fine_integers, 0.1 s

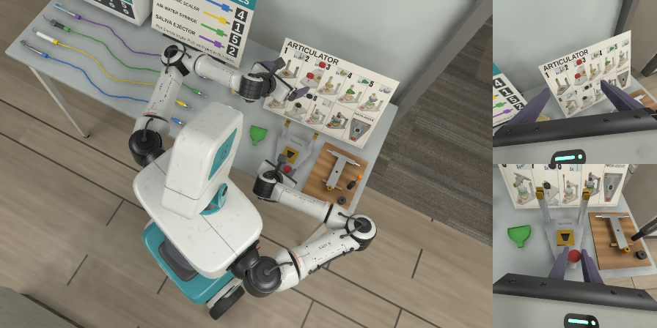R 414 -25 68, 65 10 -76, 16 -99 0, 31. L 557 162 296, 77 6 -64, 8 -100 0, 128. Base. Camera -90 -255 1426, 28 24 -93, 74 -67 5
41412,-2488,6797,-28856,-2273,-10761,3081,55718,16152,29608,-28146,-1075,-13185,12800,0,0,0

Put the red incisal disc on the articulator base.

40681,-701,5897,-28544,-3254,-10646,36,55714,16137,29594,-28153,-1067,-13186,12800,1,3,2
